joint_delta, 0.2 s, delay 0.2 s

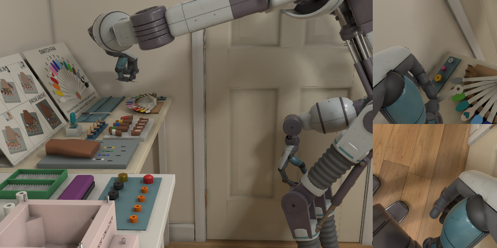R joints -9 13 -16 109 3 -75 8, 166 -155 446, -62 -13 -77, 75 17 -63, 37, tips 21 29 153, 30 87 155, 6 87 154. L joints 94 40 -73 70 108 -68 -68, 830 190 885, 4 -3 -100, -4 100 -3, 0, tips 24 -46 133, 27 -69 136, 9 -54 87. Torso joints 461. Base. Camera -383 1488 1204, 55 -79 -28, -82 -57 -2

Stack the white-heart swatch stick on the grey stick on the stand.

R500500500499500501500499t500500500i500500499m500500500 L506484490502533409366501t500499499i500502499m500500500 B500500500
